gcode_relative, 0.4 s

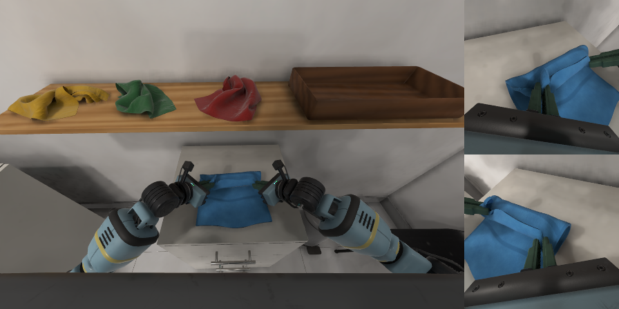R 490 -95 798, 53 52 -67, 69 -72 -1, 6. L 487 84 808, 59 -49 -64, -64 -76 -1, 5. Base. Head 0 49. Camera 181 0 1324, 66 0 -75, 0 -100 0

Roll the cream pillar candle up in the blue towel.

T1 G91 G1 X3.7 Y0.1 Z-7.5 A-0.6 B0.6 C0.0 S1.5
T2 G91 G1 X4.0 Y-0.2 Z-7.6 A0.3 B0.5 C0.1 S0.0
M100 (base) -0.3 0.0 0.0
